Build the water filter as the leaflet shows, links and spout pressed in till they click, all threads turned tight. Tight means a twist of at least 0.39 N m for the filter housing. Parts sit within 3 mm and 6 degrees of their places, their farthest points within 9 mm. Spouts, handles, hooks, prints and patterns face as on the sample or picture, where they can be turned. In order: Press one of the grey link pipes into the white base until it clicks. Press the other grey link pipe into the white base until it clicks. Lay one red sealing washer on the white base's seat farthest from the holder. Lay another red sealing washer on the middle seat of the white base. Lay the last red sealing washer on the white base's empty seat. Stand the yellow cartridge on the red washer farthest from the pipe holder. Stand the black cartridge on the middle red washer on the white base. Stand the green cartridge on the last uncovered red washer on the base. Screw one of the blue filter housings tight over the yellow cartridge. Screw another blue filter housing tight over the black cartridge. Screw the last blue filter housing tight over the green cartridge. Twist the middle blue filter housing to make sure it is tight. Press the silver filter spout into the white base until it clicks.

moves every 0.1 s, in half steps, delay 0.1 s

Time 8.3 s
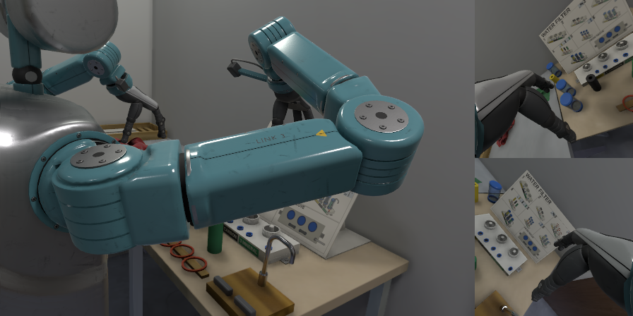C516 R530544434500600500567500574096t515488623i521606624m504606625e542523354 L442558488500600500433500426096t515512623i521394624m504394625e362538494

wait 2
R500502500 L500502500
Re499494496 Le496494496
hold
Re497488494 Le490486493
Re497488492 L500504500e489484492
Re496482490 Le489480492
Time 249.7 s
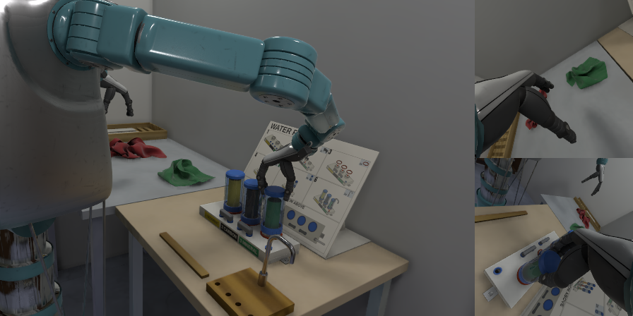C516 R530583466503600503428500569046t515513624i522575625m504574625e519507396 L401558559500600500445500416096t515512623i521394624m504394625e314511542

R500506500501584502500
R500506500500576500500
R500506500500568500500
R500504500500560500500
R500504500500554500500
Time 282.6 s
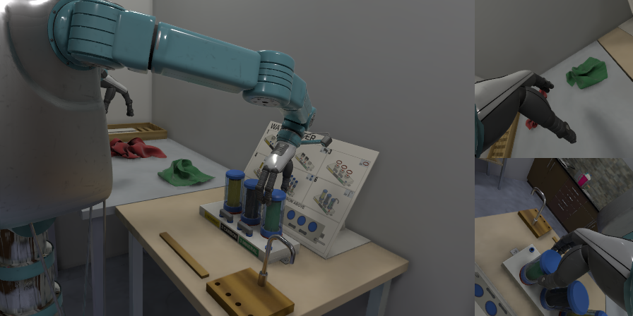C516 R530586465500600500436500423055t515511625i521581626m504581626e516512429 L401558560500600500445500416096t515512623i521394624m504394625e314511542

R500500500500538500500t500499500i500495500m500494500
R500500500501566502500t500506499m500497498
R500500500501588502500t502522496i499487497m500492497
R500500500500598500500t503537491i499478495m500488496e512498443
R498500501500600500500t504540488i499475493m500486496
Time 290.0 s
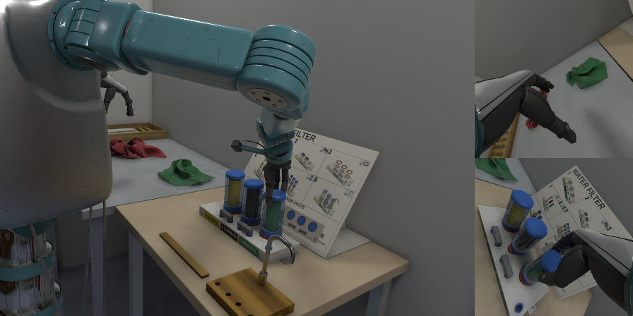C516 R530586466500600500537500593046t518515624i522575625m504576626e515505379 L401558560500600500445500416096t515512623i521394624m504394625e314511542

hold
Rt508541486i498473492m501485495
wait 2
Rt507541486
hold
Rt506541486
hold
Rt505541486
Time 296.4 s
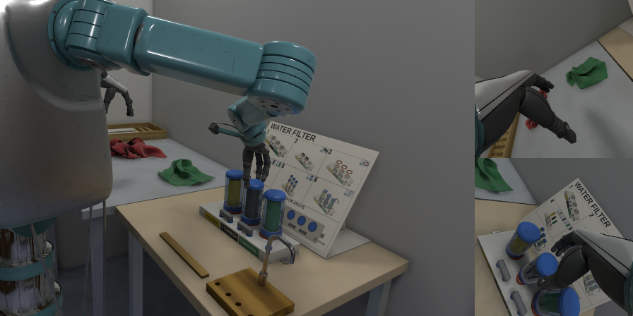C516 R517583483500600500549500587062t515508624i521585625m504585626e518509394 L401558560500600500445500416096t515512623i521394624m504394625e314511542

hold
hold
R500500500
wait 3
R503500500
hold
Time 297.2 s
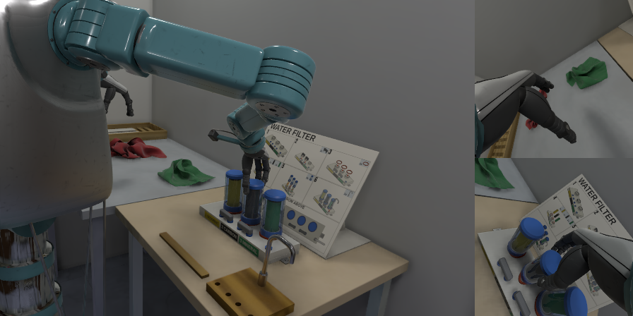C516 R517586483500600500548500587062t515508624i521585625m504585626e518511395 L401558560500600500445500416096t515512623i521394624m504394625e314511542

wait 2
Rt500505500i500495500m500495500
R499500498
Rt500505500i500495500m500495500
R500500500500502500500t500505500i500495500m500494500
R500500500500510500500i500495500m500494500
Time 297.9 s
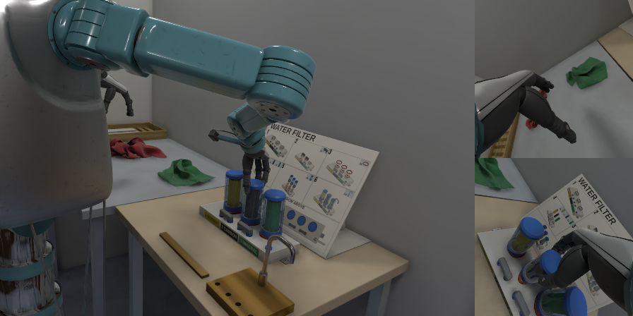C516 R518586483500600500548500587054t515512624i521581625m504581626e518511395 L401558560500600500445500416096t515512623i521394624m504394625e314511542

R498500501501520502500t500499500i500495500m500494500
R500500500500528500500t501514499i500492499m500495499
R500500500500530500500t503530494i499483497m500491497
R499500498500530500500t505542487i499476493m500487495
R502500499500528500500t507540488
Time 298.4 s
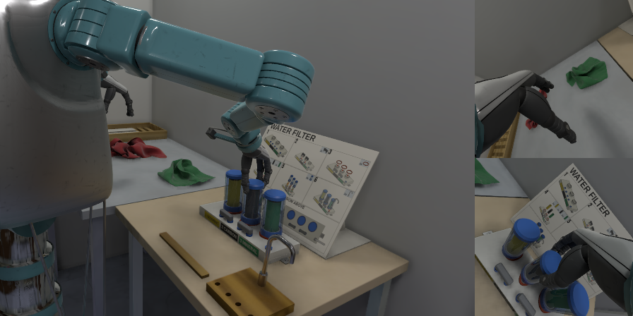C516 R518586484500600500564500577048t513514624i522577625m505577626e518513397 L401558560500600500445500416096t515512623i521394624m504394625e314511542

R503500500500518500500t509541487i498473492m500483495
Rt511541487
Rt513541487i497474493
hold
R503500498499506498500t514541487e502496506
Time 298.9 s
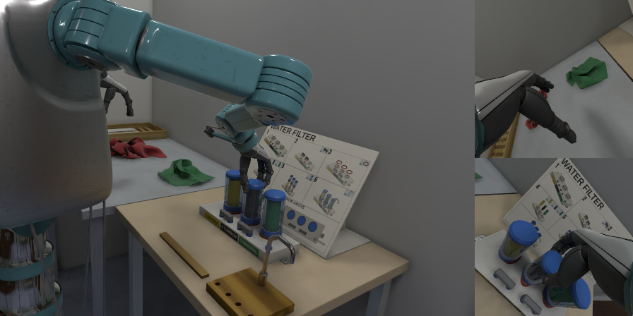C516 R517586484500600501572500569046t509516624i523576625m505578625e518514399 L401558560500600500445500416096t515512623i521394624m504394625e314511542

R505500496499514498500e503496510
R505500496500520500500t516541486
R505500496500516500500
Rt519542486
hold
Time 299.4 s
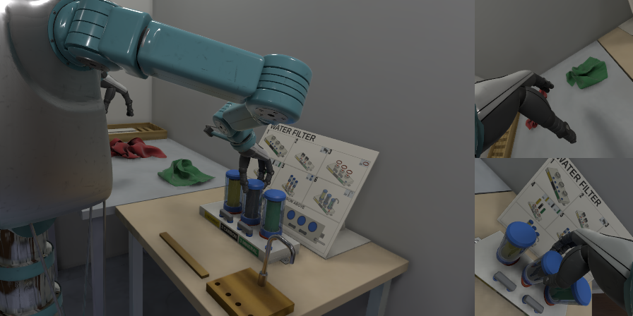C516 R517586484500600501577499564046t507516624i523576625m505578625e519514401 L401558560500600500445500416096t515512623i521394624m504394625e314511542

Rt520542486
Rt521539488i497476494m499484496
R505500496500494500500t522533491i496480495m499487497
R505500496500484500500t521528493i496483496m499488497
R503500498499488498500t518524495i496485497m499489498
Rt514522496i496486497m499491498
R502500499500504500500t512520497i497487498
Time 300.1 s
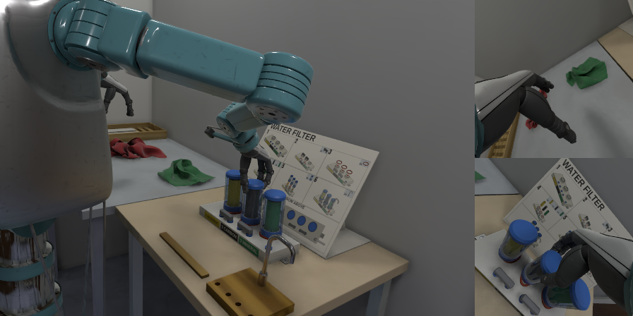C516 R517586484500600501570499572047t512515624i522577625m504577625e519513399 L402558559500600500445500416096t515512623i521394624m504394625e314511542

Rt512519497i497488498m500493498
Rt511518497i498489498
Rt509514499i498492499m500495499
R500500500500500500500t502505500i500497500m500498500
R500500500500496500500t499500500i501500500m500501500
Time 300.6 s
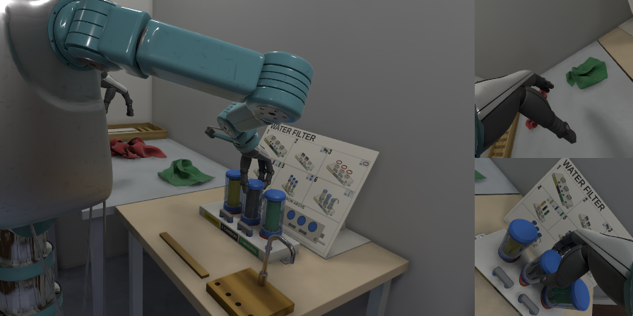C516 R518586483500600501570499571048t513514624i521577625m503577625e519513398 L402558560500600500445500416096t515512623i521394624m504394625e314511542

Rt499499500i500501500m500502500
Rt500498500i500502500m500502500
Rt501498500i500502500m500503500
Rt501495500i500505500m500505500
Rt502496500i500505500m500506500
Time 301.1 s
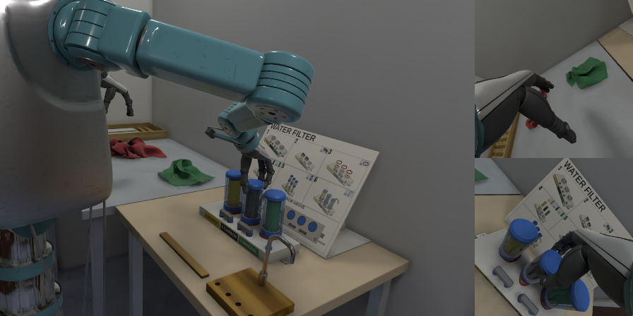C516 R518586483500600501569499573054t512511624i522580626m503580626e519513398 L401558560500600500445500416096t515512623i521394624m504394625e314511542

Rt502498500
Rt502500500i499501500m501502500
hold
R500488500t501501500
R500464500
R500456500
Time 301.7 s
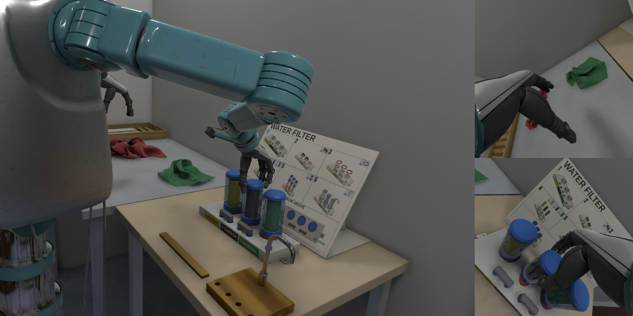C516 R518585483500600501569499573061t515508624i521584626m504585626e519512398 L401558560500600500445500416096t515512623i521394624m504394625e314511542

R500474500
hold
hold
R503488478t500502500i500498500m500498500
R504474449498502501500t500508500i500493500m500492500
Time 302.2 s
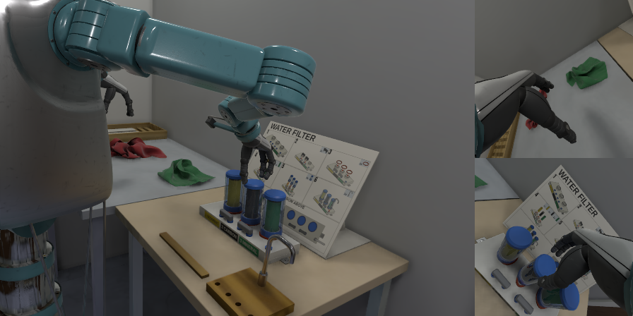C516 R518579483500600501569499573061t515509624i521584626m504585626e519510397 L401558560500600500445500416096t515512623i521394624m504394625e314511542

R508472421500506500500t500512500i500489500m500488500
R512480403500508500500t500512500i500488500m500488500
R513486395500508500500t500510500i500488500m500488500
R512490393498508501500t500509500i500494500m500494500
R513492392498508501500t500503500i500495500m500495500
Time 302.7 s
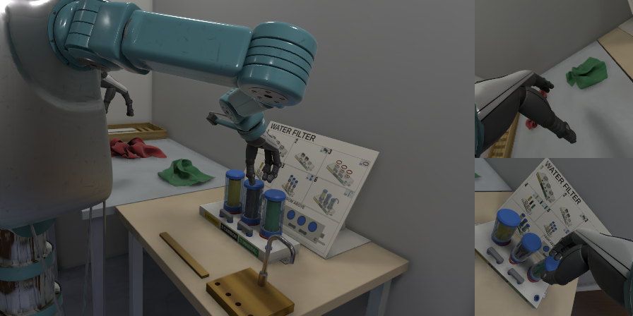C516 R520574462500600501572499569033t515522624i521570626m504570626e514503376 L402558560500600500445500416096t515512623i521394624m504394625e314511542

R513494392500508500500t500503500
R512498393500508500500t501504499i500495499m500497499e431460416
R512500393498508501500t500502500i500499500m500500499e428458424
R512500393500508500500i500501500e424456437
R513502392500508500500m500501500e426454448
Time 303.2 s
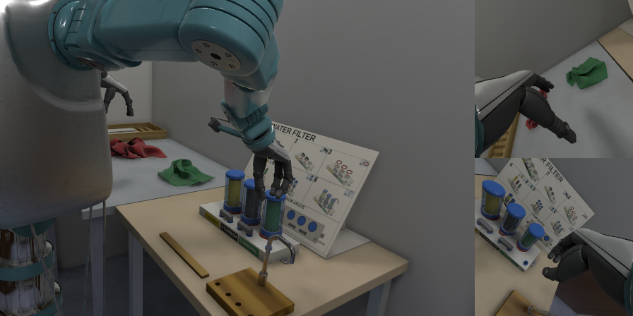C516 R524572434500600501577499564021t515528624i521564625m504565625e497491353 L401558559500600500445500416096t515512623i521394624m504394625e314511542

R513508395498508501500e433458458
R512514400498508501500
R510524427
R505528456500502500500
R501520482
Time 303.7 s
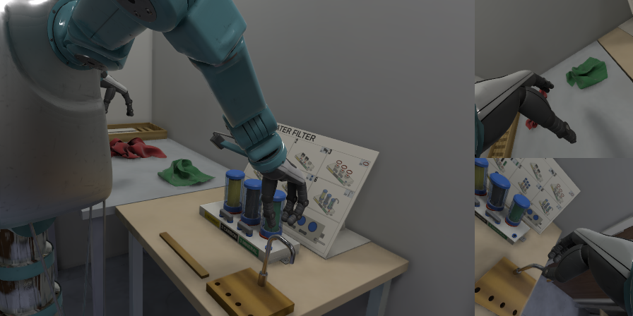C516 R526575408500600500581500559023t515528624i521566626m504566625e481482343 L401558559500600500445500416096t515512623i521394624m504394625e314511541

hold
hold
R501500502
hold
hold
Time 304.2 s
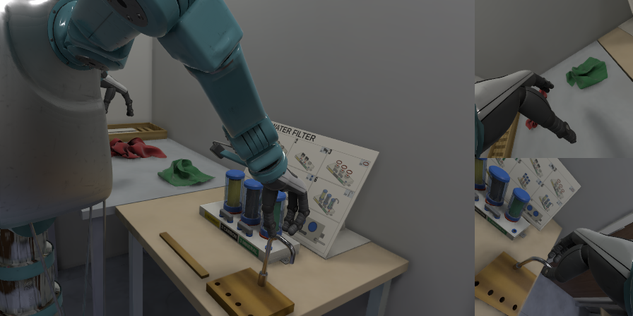C516 R527578406500600500581500558023t515528624i521566626m504566625e480483342 L401558560500600500445500416096t515512623i521394624m504394625e314511542

hold
R504510502
R508518504
R507522502
R504520502499500498500
R500514500
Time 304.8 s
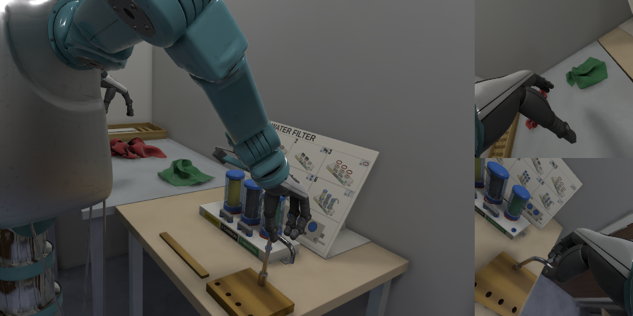C516 R528581406500600501581500558023t515528624i521566626m504566625e482486343 L402558560500600500445500416096t515512623i521394624m504394625e314511542

R500504500
hold
hold
Rt500503500i500497500m500498500
Rt500506500i500495500m500496500
Ri500494500m500496500
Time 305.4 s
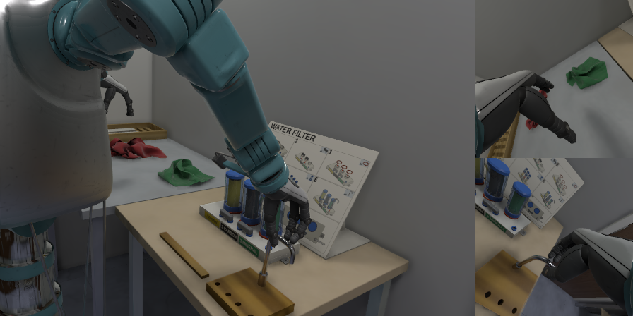C516 R528583406501600500581500558022t515528624i521565626m504566625e482488343 L401558560500600500445500416096t515512623i521394624m504394625e314511542

Rt500505500i500494500m500496500
Rt500505500i500494500m500496500
Rt500505500i500494500m500496501
Rt500503500m500496501
Rt500500499i500499499m500495500
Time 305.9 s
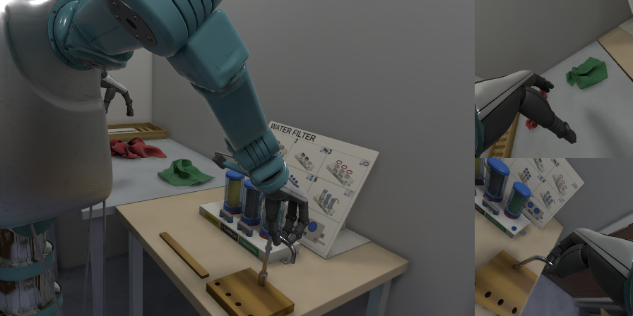C516 R528583406501600500581500558008t515535625i521557626m504559625e482488343 L401558560500600500445500416096t515512623i521394624m504394625e314511542

Rt500505499i500495499m500499499
Rt501512496i500492497m500498498
Rt502518494i499489496m500497498
Rt502519493i499488495m500495497
Rt502518494m500495498
